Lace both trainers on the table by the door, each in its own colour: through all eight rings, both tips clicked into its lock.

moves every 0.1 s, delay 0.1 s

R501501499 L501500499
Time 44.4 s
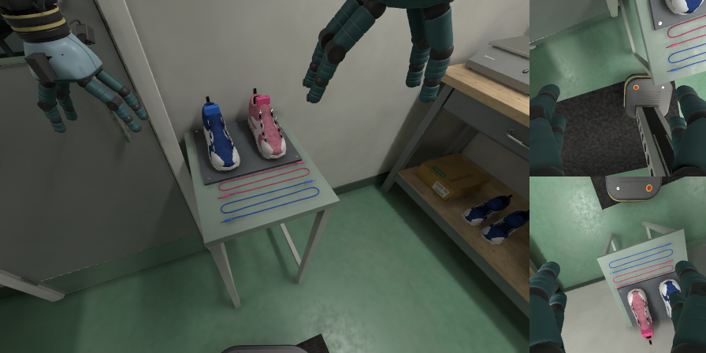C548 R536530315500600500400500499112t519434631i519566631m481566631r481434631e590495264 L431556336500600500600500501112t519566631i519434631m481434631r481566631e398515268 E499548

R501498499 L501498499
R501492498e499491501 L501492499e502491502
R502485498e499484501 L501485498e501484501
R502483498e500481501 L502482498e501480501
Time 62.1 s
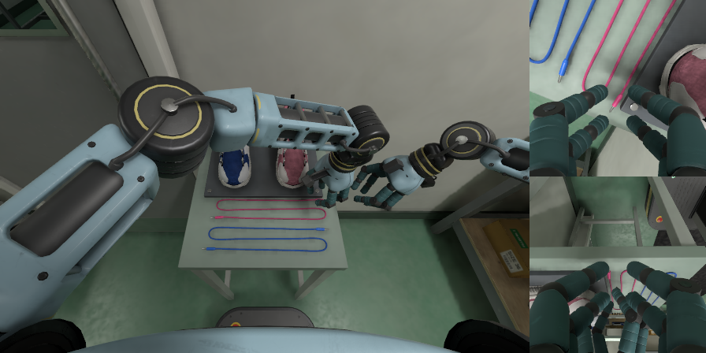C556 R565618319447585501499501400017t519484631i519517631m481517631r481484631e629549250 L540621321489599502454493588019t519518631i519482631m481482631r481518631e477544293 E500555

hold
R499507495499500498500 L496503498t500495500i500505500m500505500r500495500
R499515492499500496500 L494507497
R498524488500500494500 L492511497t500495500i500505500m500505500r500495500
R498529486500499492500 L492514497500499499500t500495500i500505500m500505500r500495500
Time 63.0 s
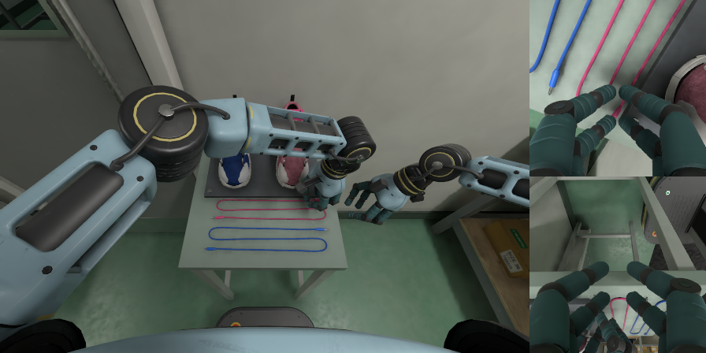C556 R564631314456590500500500400017t519484631i519517631m481517631r481484631e628551253 L537628321489599502453493588000t519507631i519492631m481492631r481508631e474548295 E500555

R494512497 L498507498t500497498i500504498m500504498r500496498
R495509498 L498506497t500493497i500510496m500509496r500491496
R497506499 L498506497t500496498i500506497m500506497r500495498
R498504499 Lt500496499m500505498
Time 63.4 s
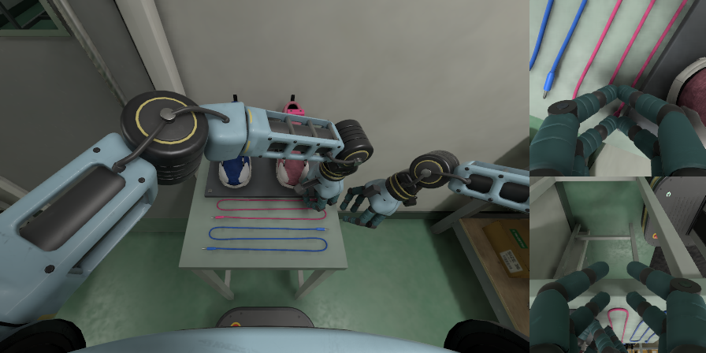C556 R562635314456590500500500400017t519484631i519517631m481517631r481484631e628551256 L537629321490599503453493588000t519505631i519493631m481494631r481506630e474549295 E500555

Lr500495499
Li500505498
hold
L499506497t500497498m500504498r500496499
L500507496498500501500
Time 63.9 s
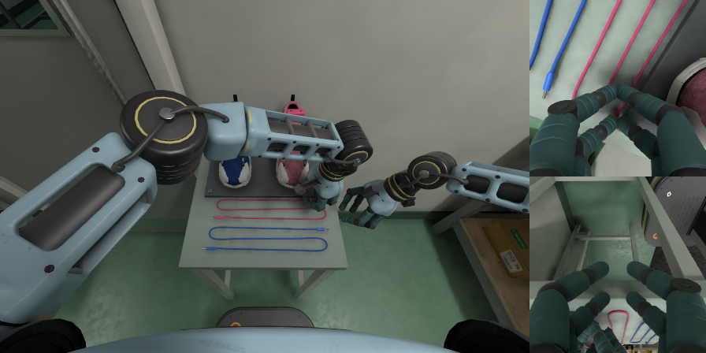C556 R562635314456590500500500400017t519484631i519517631m481517631r481484631e628551257 L537629322490599503453492588000t519505631i519493631m481494631r481506630e474549295 E500555

L501507495498501502500
R500500499 L501505495i500505498
L501503495498502501500
L502502494497505500500t500498499i500504498
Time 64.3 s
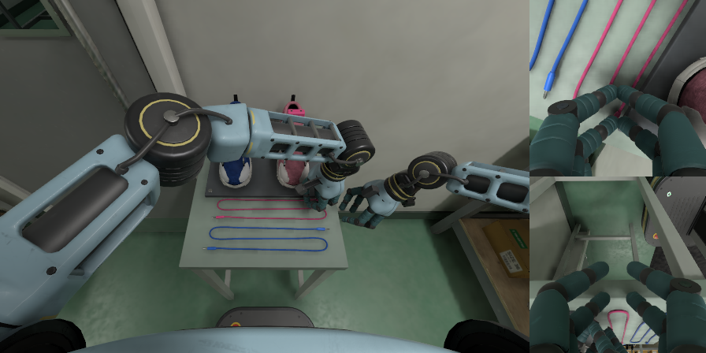C556 R562635314456590500500500400017t519484631i519517631m481517631r481484631e628551256 L538629321489599502453493588000t519506631i519493631m481494630r481507630e475549295 E500555

L503501493497509500500
L503499491498514500500
L503500488498518500500m500504499r500496499
L504501487497521499500m500503499r500497499
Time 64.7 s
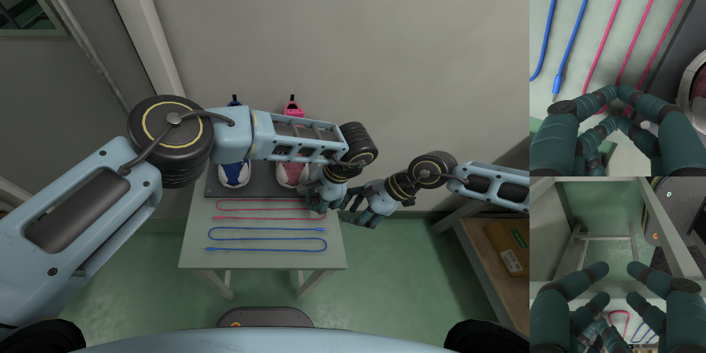C556 R562635314456590500500500400017t519484631i519517631m481517631r481484631e627551256 L539630318489599501467495594000t519506631i519493631m481493631r481506630e475550294 E500555

L505501488497521499500t500498499i500503498
L505501488497521499500
L505501488497520499500
L507502490498516497500i500503499
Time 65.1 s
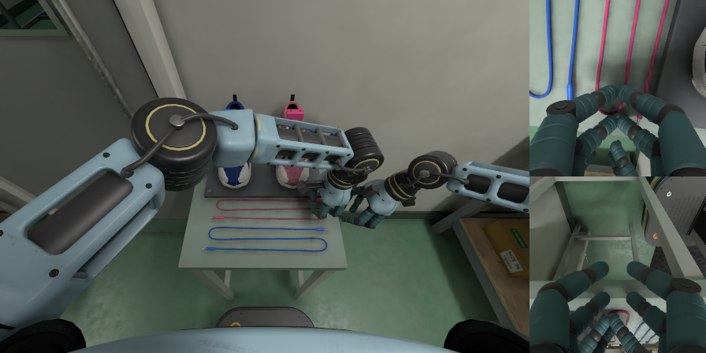C556 R562635314456590500500500400017t519484631i519517631m481517631r481484631e627551256 L542630315490599500492499600000t519506630i519493630m481493631r481506631e476551294 E500555

L508502492499511496500
L508502495500506495500
L507502497500503495500
L506502498500501495500
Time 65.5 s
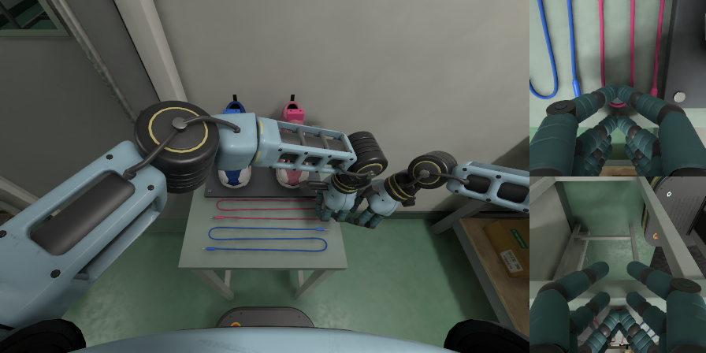C556 R562635314456590500500500400017t519484631i519517631m481517631r481484631e627551256 L545631313494600500502501600000t519506630i519493631m481493631r481506631e477551293 E500555

L504502498
hold
hold
hold
